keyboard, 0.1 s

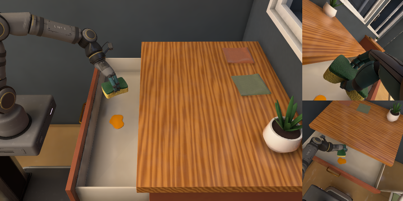R -146 696 780, 24 96 -14, 46 -24 -85, 38, tips 13 12 105, 18 63 106, 4 63 106. Camera 916, 0 71 71, 100 0 0

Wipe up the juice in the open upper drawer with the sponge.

> x15
